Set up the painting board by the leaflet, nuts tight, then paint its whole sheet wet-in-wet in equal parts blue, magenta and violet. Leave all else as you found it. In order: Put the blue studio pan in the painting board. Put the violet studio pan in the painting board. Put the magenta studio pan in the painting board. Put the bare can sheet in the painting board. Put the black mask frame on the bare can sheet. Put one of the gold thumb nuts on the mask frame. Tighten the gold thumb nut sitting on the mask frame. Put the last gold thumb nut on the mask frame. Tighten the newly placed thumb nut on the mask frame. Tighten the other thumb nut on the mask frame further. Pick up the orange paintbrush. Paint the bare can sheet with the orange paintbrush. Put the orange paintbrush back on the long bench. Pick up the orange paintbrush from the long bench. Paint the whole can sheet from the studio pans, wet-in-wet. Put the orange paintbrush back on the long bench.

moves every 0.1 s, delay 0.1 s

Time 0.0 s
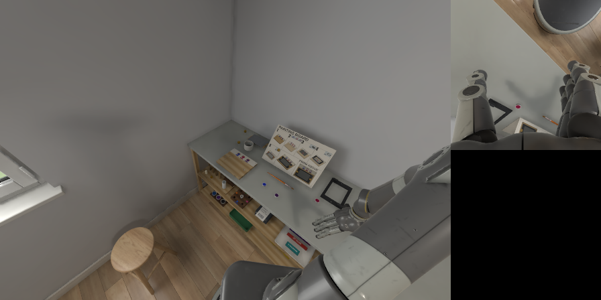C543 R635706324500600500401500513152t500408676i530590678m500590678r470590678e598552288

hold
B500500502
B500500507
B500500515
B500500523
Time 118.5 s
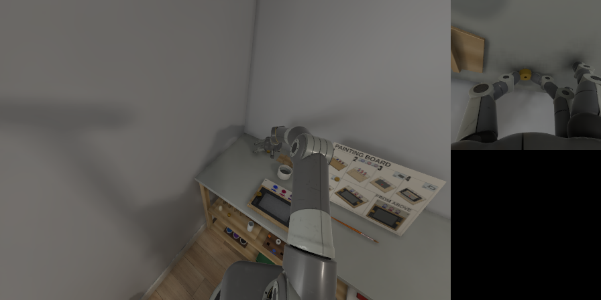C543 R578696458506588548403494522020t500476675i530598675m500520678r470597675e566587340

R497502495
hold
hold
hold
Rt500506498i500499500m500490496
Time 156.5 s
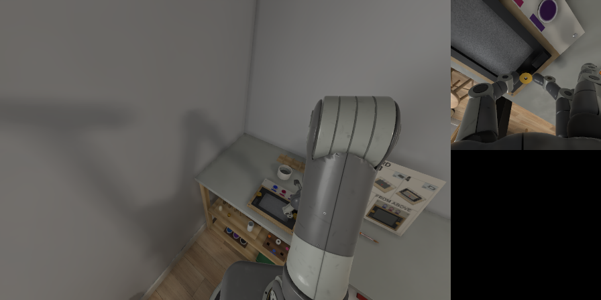C543 R585690337502600500599498513026t500474676i530612667m500524677r470611667e546537299

Ri500508493r500507495
R500500500i500509492r500508494
Ri500509492m500501501r500507494
R500500500500514500500t500505500i500510492m500496501r500506495
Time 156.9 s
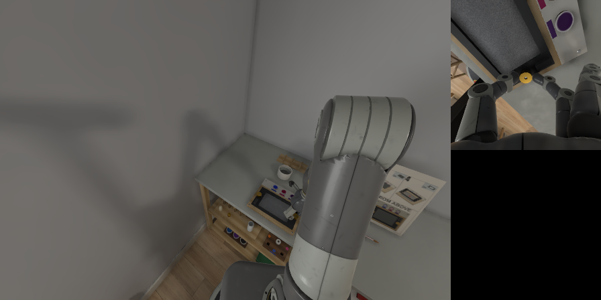C543 R585689338502600501595498530027t500474676i530615665m500524677r470619662e548536298

R500500500500537500500
R500500500500553500500t500505500m500495500
R500500500500557500500t500501499m500498499
R500500500500557500500t500504498i500501499m500492497r500499500
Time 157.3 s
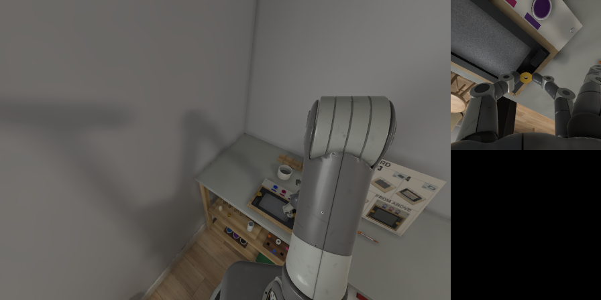C543 R585689337502600500596498471022t500476676i530622659m500522679r470624658e542538302

R500500500500558500500t500508497i500497502m500487495r500495504
R500500500500558500500t500510496i500493506m500484494r500492507
R499500500500557500500i500492507r500492506
R499500500500544500500i500493505r500494504
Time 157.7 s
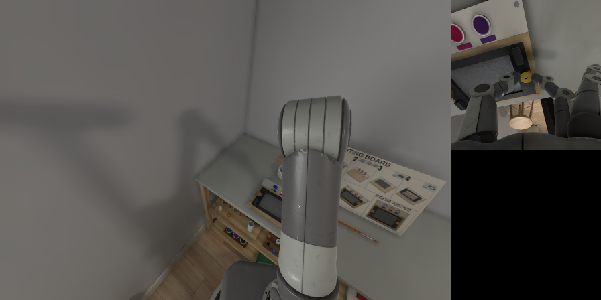C543 R585690337501600498548498412021t500477676i530617664m500521678r470617664e535541306

R499500500500520500500t500509497r500495504
R499500500500504500500i500494504r500493505
Ri500494504r500493505
Ri500494504r500497502
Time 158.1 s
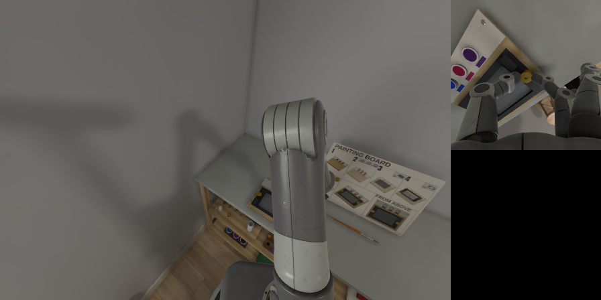C543 R585690337500600498508498400020t500478675i530609670m500521678r470609670e530544309

Rt500504499i500499500m500492498r500501499
Rt500499500i500504497m500499500r500504497
R499499500500498500500t500498500i500505497m500501500
R499500500500497500500t500497500m500502500
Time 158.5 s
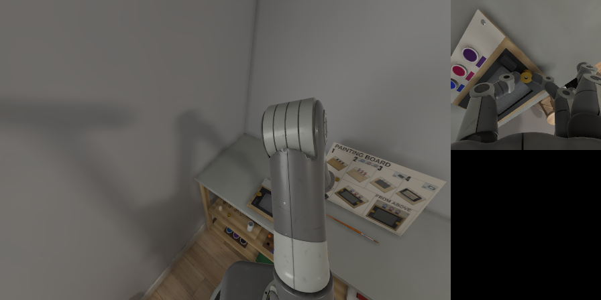C543 R585690337500600498509498400022t500477676i530607670m500522679r470605672e530543309

R500500500500484500500t500498500
R500500500500462500500t500499500
R500500500500448500500
R501500500500443500500
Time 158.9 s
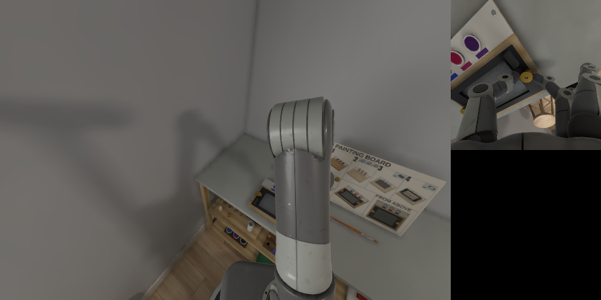C543 R585690337501600498537498407026t500475676i530610669m500524679r470605672e533542307

R500500500500443500500
R500499500500444500500i500501499m500500499
R500499500500444500500i500507495r500513490
R500500500500443500500t500499500i500508494
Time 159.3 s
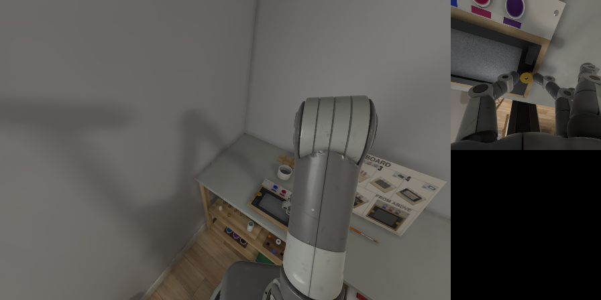C543 R585690337502600499595498469026t500475676i530610669m500524678r470605672e542538302

R500500500500456500500i500507494r500512491
R500499500500480501500i500504497r500509493
Ri500505496r500507495
Ri500508493r500506495
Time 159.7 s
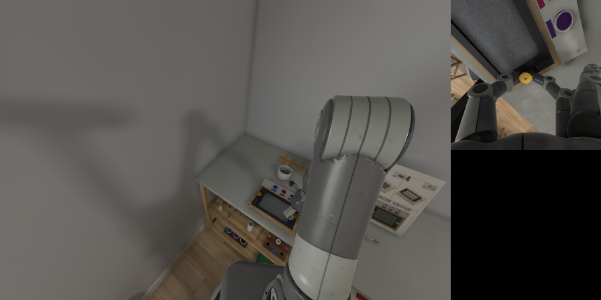C543 R585689338502600501595498531027t500474676i530616665m500524678r470613666e548536298

Ri500505496
R500500500500514500500t500505500i500505495m500496500r500509492
R500500500500537500500
R500501500500553500500i500504496
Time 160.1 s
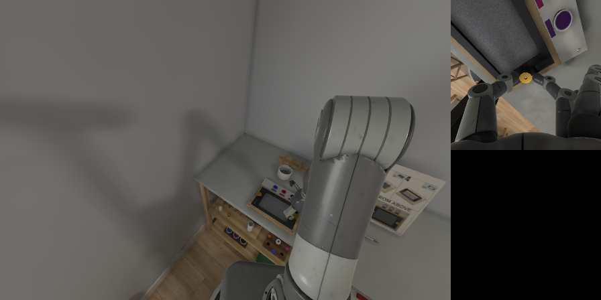C543 R585689338502600501598498522026t500474676i530620661m500524678r470615665e548537299

R500500500500557500500t500501500m500499500
R500500500500557500500t500504499i500503497m500493498r500504496
R500501500500558500500t500507497i500499500m500488496r500499500
R499501499499558500500t500509496i500495504m500485494r500495504
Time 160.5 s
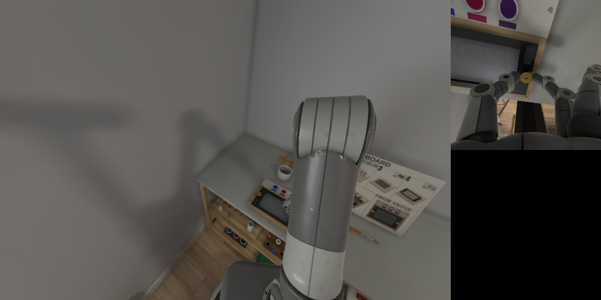C543 R585689338501600499574499433022t500477676i530619662m500522678r470619662e537540305

R499500500499557500500i500494504m500486495r500494504
R499500500500544499500t500509497i500495503m500485495r500496503
R499500500500520499500i500497502r500497502
R499500500500504500500
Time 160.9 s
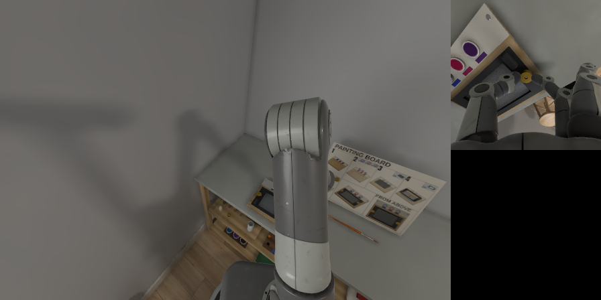C543 R585690337500600498513498401020t500478675i530608670m500521678r470609670e530543309

hold
hold
Rt500505499i500502499m500492498r500502499
R499500500500498500500t500500499i500501500m500499500r500501499
Rt500498500m500501500
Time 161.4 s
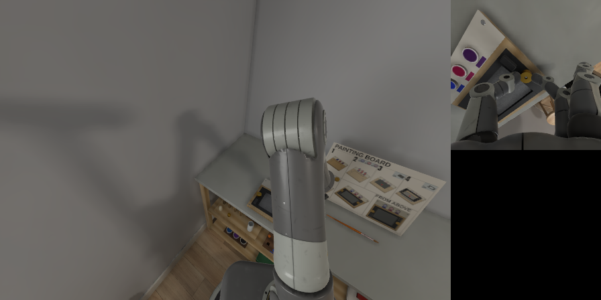C543 R585690337500600498509498400021t500477675i530605672m500521678r470606672e530544309

R499500500500493500500t500498500m500502500
R499500500500473500500
R500500500500453500500t500499500i500502499r500502499
R501499500500445500500
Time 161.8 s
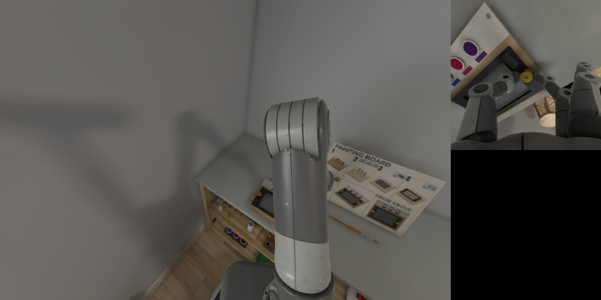C543 R585690337501600498537498407025t500476675i530605672m500524678r470607671e534541306

R501499500500443500500
R500500500500443500500m500499499
R500500500500443501500i500505496r500504497
R500500500500443501500t500499500i500510493m500501500r500509493
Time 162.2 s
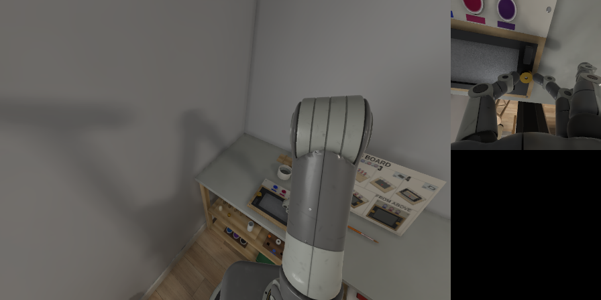C543 R585690338502600500595498469025t500475675i530607671m500524678r470608670e544538301

R500499500500448500500i500510493m500500501r500509493
R500499500500468500500i500507495
R500500500i500505496r500505496
R500501500500499500500i500506495r500505496
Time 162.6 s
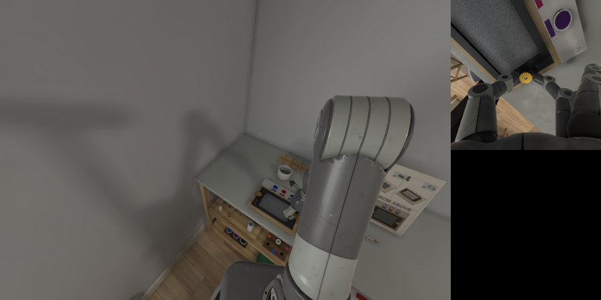C543 R585689338502600501596498529027t500474675i530616664m500524678r470617663e548536298

Rt500499500i500506495r500505495
R500500500500505500500t500503500i500506495m500495499r500505495
R500500500500525500500t500504500m500494499
R500500500500547500500r500503498
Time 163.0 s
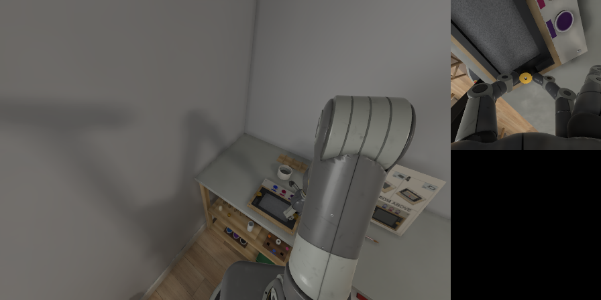C543 R585690338502600501597498523024t500475676i530623659m500522678r470623658e547537299

R500500500500556500500t500500501m500499500
R500500500500558500500t500503499i500500499m500493498r500497503
R499500500500558500500t500507497i500496503m500487495r500493506
R499500500500557500500t500509496i500492506m500484494r500492507
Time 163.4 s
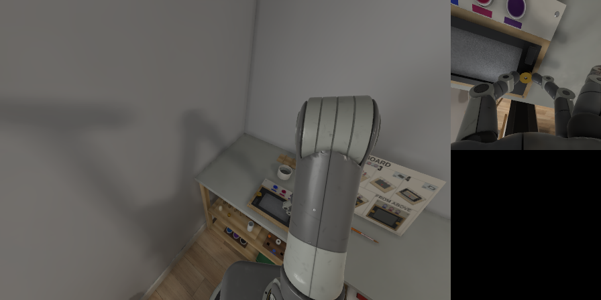C543 R585690337502600499587498451023t500475676i530623659m500521678r470625657e541539303

R499500500500557500500i500493506r500492506
R499500500500553500500t500508497i500495504m500484494r500492506
R499499500500533500500i500497502r500492506
Rr500492505
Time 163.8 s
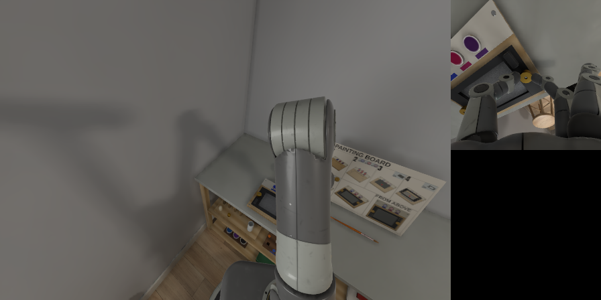C543 R585690337500600498513498401020t500477675i530611668m500521678r470614666e530543309

Rr500492505
Ri500498501r500493504
Rt500506498i500498501m500488496
Rt500502500i500499500m500496499r500501500
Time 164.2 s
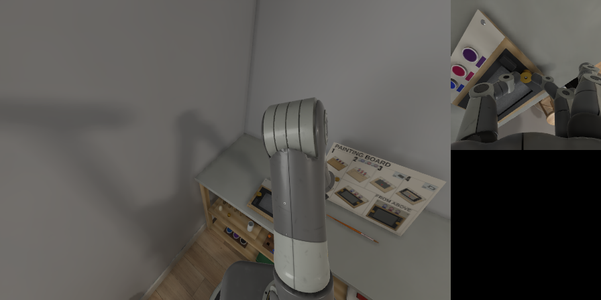C543 R585690337500600498509498400020t500477675i530607671m500521678r470604672e530543309

Rt500499500i500502499m500501500r500504498
R499500500500498500500t500498500i500502499m500502500
R499500500500493500500t500498500
R500500500500474500500
R500500500500453500500t500500499
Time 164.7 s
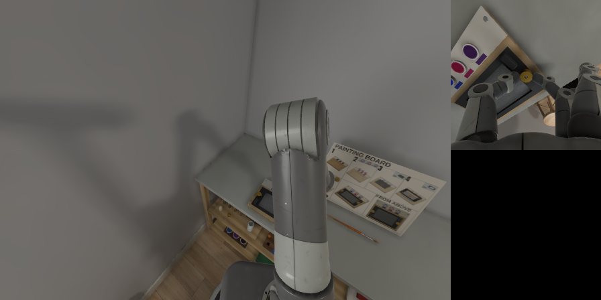C543 R585690337501600498527498404025t500475675i530609670m500523678r470608670e532542308

R500500500500444500500
R500499500500443500500
R500499500500443500500
R500500500500443500500
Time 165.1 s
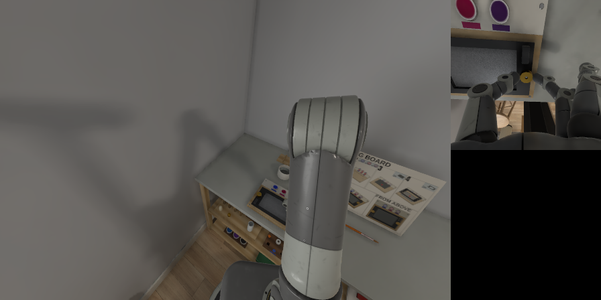C543 R585689337502600499586498449025t500475675i530609670m500524678r470608670e539539303

R500500500500444500500t500500501
R500500500500448500500
R500500500500468500500
Rt500499500i500505496m500501499r500505496
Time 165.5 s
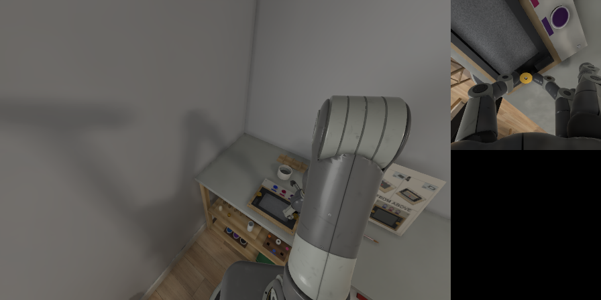C543 R585690338502600501596497527025t500475675i530609670m500523678r470608670e547537299

R500500500500499501500i500507495m500501500r500507495
Ri500508494r500508494
Rt500499500i500509493r500509493
R500500500500505500500t500503501i500510491m500496500r500511491
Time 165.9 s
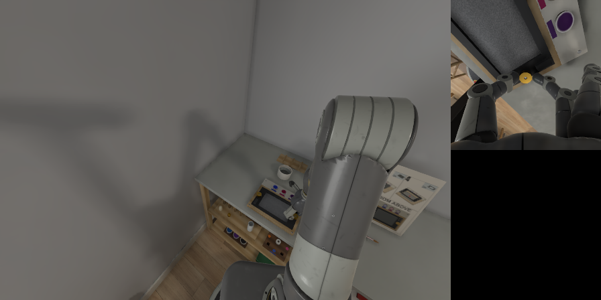C543 R585690338502600501595498530027t500474675i530616665m500524678r470615665e549536298

R500500500500525500500i500508493m500495500r500508493
R500500500500547500500t500504501m500495500
R499500500499556500500t500501500m500499500
R499500500499557500500t500504498i500499501m500494497r500499501
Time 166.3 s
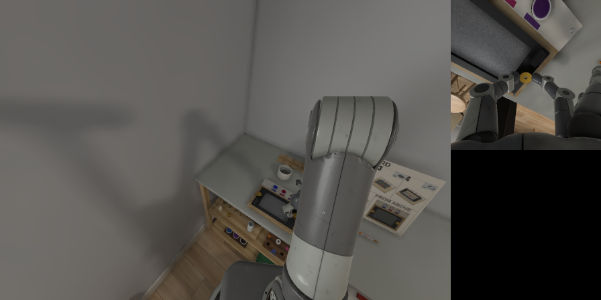C543 R585690337502600500598498482023t500476677i530625657m500522679r470624657e545537300

R500500500500557500500t500507497i500493506m500487495r500494505
R500500500500558499500t500509497m500483494r500493506
R499500500500558499500t500509497i500492506r500492506
R499499500500553500500i500492506r500492506
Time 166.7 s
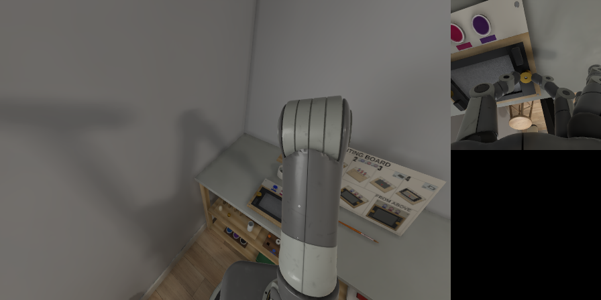C543 R585690337501600498538498407021t500477676i530618663m500521678r470618662e533542307

R499499500500532500500i500492506r500492506
R499500500500511500500i500492505r500492505
Ri500492505r500492505
Ri500492505r500492505
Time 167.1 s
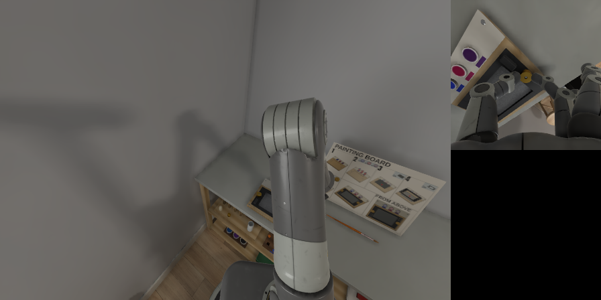C543 R585690337501600498509498400020t500477676i530609669m500521678r470609669e530544309

Rt500507498i500495503m500488496r500495503
Rt500502499i500501499m500496499r500501499
Rt500499500i500505497m500501500r500505497
R499499500500498500500t500498500i500505497m500502500
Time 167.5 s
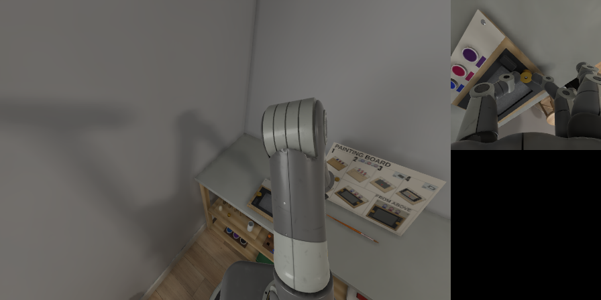C543 R585690337501600498509498400022t500476676i530606670m500522679r470606670e530544309

R499499500500493500500t500497500m500502500
R500500500500473500500
R501501500500453500500
R501500500500445500500i500502499m500501500r500502499
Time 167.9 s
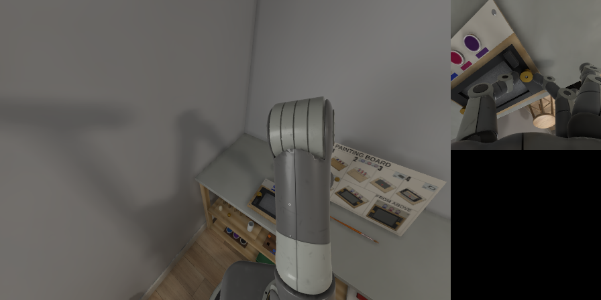C543 R585690337501600498537498407027t500474676i530609669m500524679r470609669e532542308

R500499500500443500500
R499499500500443500500
R500500500500443500500i500506496r500505496
R500500500500443500500i500509493r500509493
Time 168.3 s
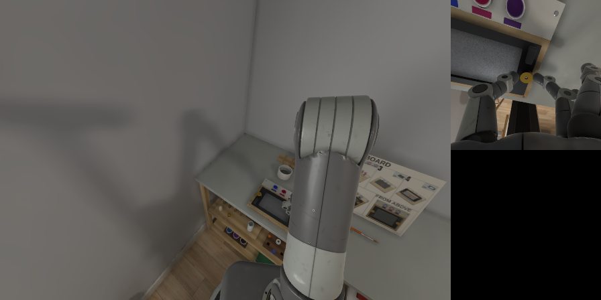C543 R585690338502600500598498480028t500474676i530612667m500525679r470611667e544538301

R500500500500448500500i500511492r500511492
R500499500500468501500i500508493r500509493
Ri500506495
R500500500500499500500r500502498
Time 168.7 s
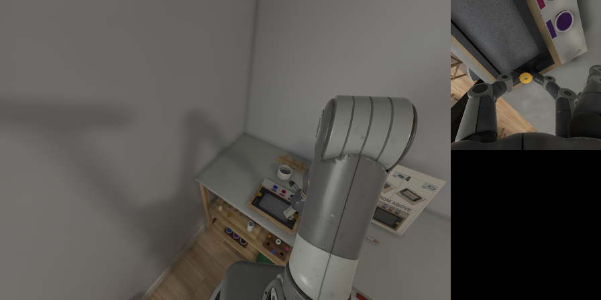C543 R585689338502600501595498531028t500474676i530622659m500525679r470623659e548536298

Rr500504496
hold
R500500500500505500500t500504500m500494499r500504497
R500500500500525500500t500505500
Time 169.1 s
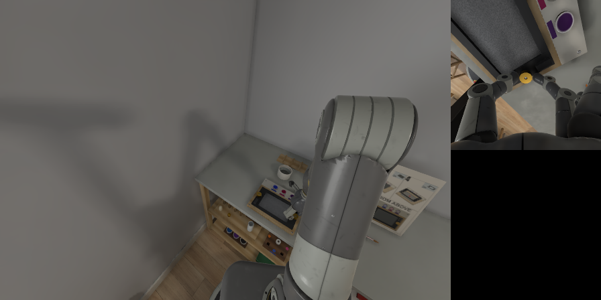C543 R585690338502600501596498528027t500474676i530625657m500524679r470622659e548536298

R500500500500547500500t500505500m500494500
R500500500500556500500t500501500m500498500
R500500500500558500500t500504498i500498502m500492497r500498502
R499500499500558500500t500507497i500493506m500486494r500493506
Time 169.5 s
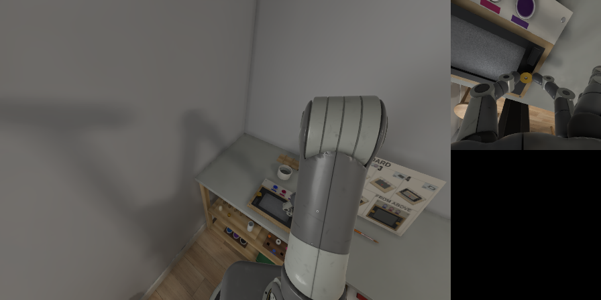C543 R585689337502600500592498461023t500476676i530625657m500522679r470624657e543538301

R499500500500558500500t500509497m500484494
R499500500500557500500i500492506r500492506
R499500500500553500500t500509497i500492506m500484494r500492506
R499500500500533500500i500492506r500492506
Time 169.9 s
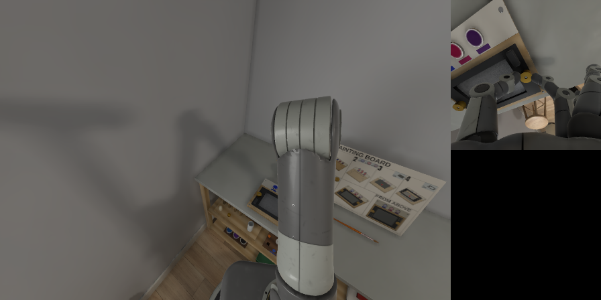C543 R585689337501600498528498404020t500477675i530616664m500521678r470616664e533541307

Ri500492505r500492505
Ri500492505r500492505
Ri500492505r500492505
Rt500506498i500495503m500488496r500495503
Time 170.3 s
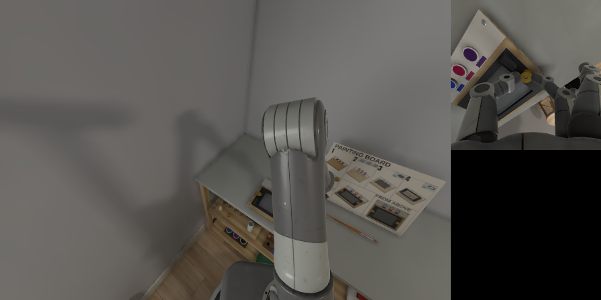C543 R585690337501600498509498400020t500477675i530607670m500521678r470606670e530543309

Rt500502499i500501499m500496499r500501499
Rt500499500i500505497m500501500r500505497
Rt500498500i500505497m500502500r500505497
R499500500500495500500t500497500m500502500
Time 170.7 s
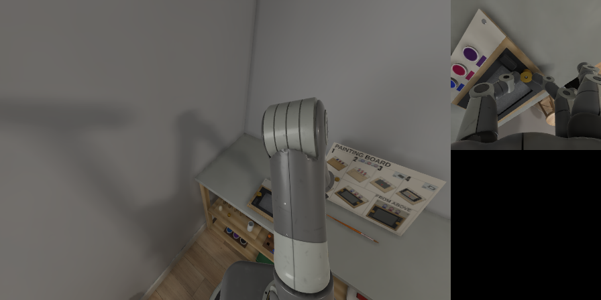C543 R585689337501600498510498400024t500476676i530607670m500523679r470607670e530543309

R500500500500477500500t500498500
R500500500499458500500
R500500500500450500500i500503498r500503498
R500500500500450500500i500508494r500509494
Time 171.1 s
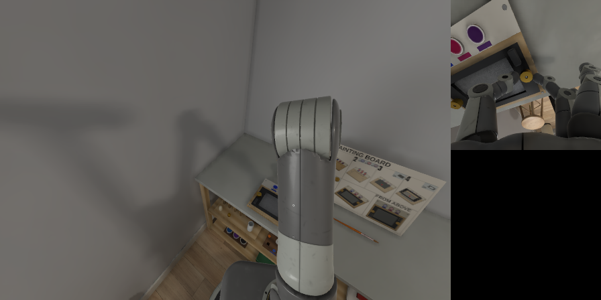C543 R585690337502600499560498420027t500474676i530609669m500525679r470609669e536540305

R500499500500450500500i500508494
R500500500500450500500
R500500500500450500500t500499500i500507495r500506495
R500500500500454501500i500507495r500506495
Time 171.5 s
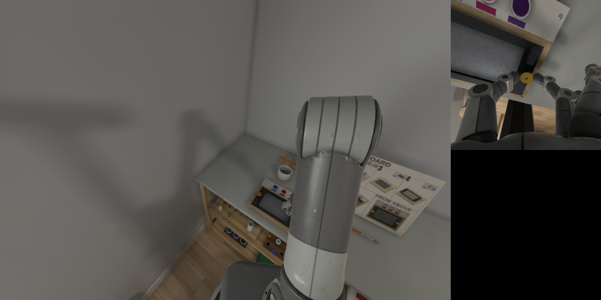C543 R585690337503600500597497475027t500474676i530616664m500525679r470617664e542538302

R500500500500472501500i500506495r500506495
R501499500500491500500
R500499500i500501499r500502498
Rr500501499
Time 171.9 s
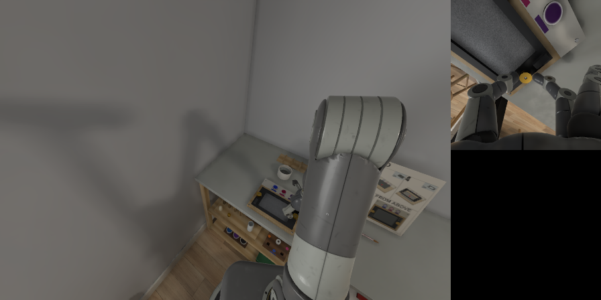C543 R585689338502600501599498510028t500473676i530620661m500525679r470623658e547537299

Rt500504500i500505496m500495499
R500501500t500505500m500494499r500501499
R500501500r500501499
R500501500500501500500t500503499m500495498
